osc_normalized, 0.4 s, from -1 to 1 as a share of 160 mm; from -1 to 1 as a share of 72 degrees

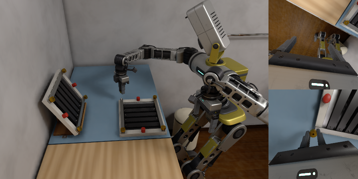R 498 -240 84, -1 -1 -100, -17 99 -1, 23. L 300 300 222, 0 0 -100, -7 -100 0, 110. Base. Camera 805 870 818, -28 -80 -53, -94 33 0

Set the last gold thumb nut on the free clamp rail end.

[0.041, 0.077, -0.105, 0.002, -0.001, 0.052, 0.99, 0.000, 0.000, 0.000, 0.000, 0.000, 0.000, -1.00, 0.000, 0.000, 0.000]
